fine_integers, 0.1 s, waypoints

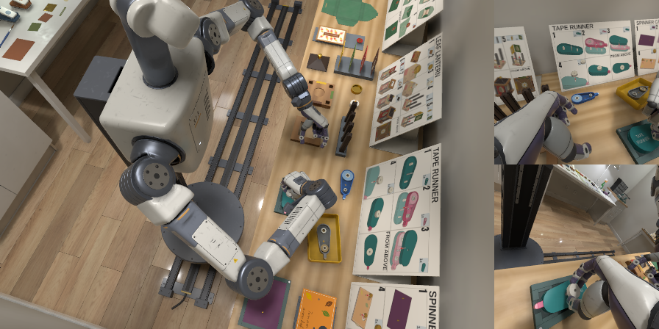R 410 -12 867, 0 0 -100, -64 77 0, 20, tips 14 30 124, 24 64 124, 6 65 125, -10 42 56, -22 42 51. L 463 182 916, -1 -56 -83, -100 6 -3, 39, tips 15 -10 124, 15 -84 125, 6 -44 74, -10 -40 66, -21 -39 59. Base. Camera 344 -465 1942, -9 44 -89, 98 19 0
40968,-1170,86715,10741,-29490,-23,1977,1426,2969,12364,2405,6386,12447,561,6504,12544,-1040,4249,5607,-2204,4204,5109,46330,18163,91626,18163,-19506,5895,3897,1530,-970,12428,1491,-8367,12523,636,-4367,7422,-989,-4044,6643,-2146,-3901,5932,0,0,0

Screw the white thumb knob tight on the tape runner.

40914,-1205,86285,10684,-29549,-21,525,1684,4309,11993,2274,5566,12223,564,6051,12393,-966,4193,5652,-2165,4208,5119,46290,18100,91642,18165,-19508,5895,3881,1580,-939,12427,1501,-8432,12522,638,-4374,7406,-991,-4045,6643,-2069,-3904,5866,18,39,-3
